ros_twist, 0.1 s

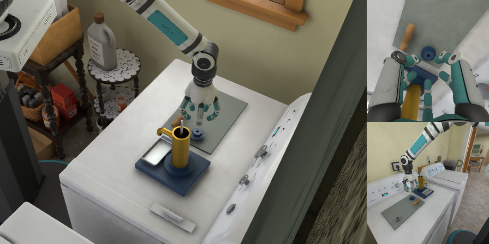R 718 -12 125, -1 0 -100, 70 -71 -1, 56, tips 0 -36 147, 34 -11 146, 21 29 146, -21 29 147, -34 -11 147. Base. Camera 791 -1041 1190, -8 68 -73, 98 17 5

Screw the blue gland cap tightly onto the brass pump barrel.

twist: {linear: {x: 0.003, y: 0.004, z: -0.116}, angular: {x: -0.01, y: -0.01, z: -0.14}}
gripper: {position: 0.055}
thumb: {thumb_x: 0.000, thumb_y: 0.000, thumb_z: 0.000}
index: {index_x: 0.000, index_y: 0.000, index_z: 0.000}
middle: {middle_x: 0.000, middle_y: 0.000, middle_z: 0.000}
ring: {ring_x: 0.000, ring_y: 0.000, ring_z: 0.000}
little: {little_x: 0.000, little_y: 0.000, little_z: 0.000}
cmd_vel: {linear: {x: 0.000, y: 0.000}, angular: {z: 0.00}}
